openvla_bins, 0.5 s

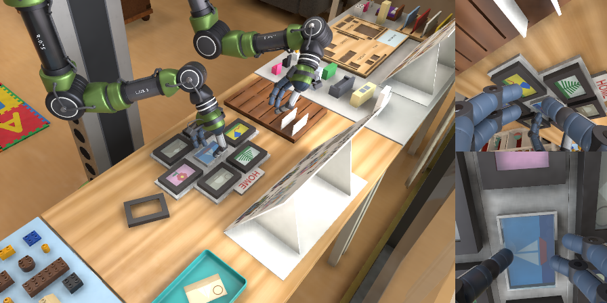R -56 -9 1133, -8 69 72, -77 -50 39, 42, tips 0 -27 146, 12 39 147, -12 26 147. L 150 -139 1145, -52 66 54, 17 70 -69, 19, tips 0 19 146, 12 -17 147, -12 -17 146. Base. Camera 839, 4 -70 -71

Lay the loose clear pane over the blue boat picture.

128 117 118 128 128 128 53 128 124 129 128 128 128 128 133 133 128 128 128 128 128 128 40 128 128 128 128 128 128 128 128 128 128 128 128
